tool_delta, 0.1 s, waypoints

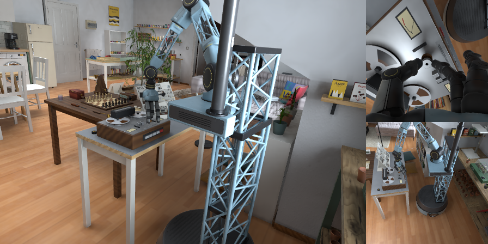R -179 480 1475, 0 100 0, 39 0 -92, 20, tips 0 -23 176, 30 95 176, 0 21 178, -30 95 176. Base. Camera 630, 3 33 95, 100 -8 0

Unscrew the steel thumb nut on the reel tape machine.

R499500500500500502486t500502499i500500500m500497499r500499500 B500500500
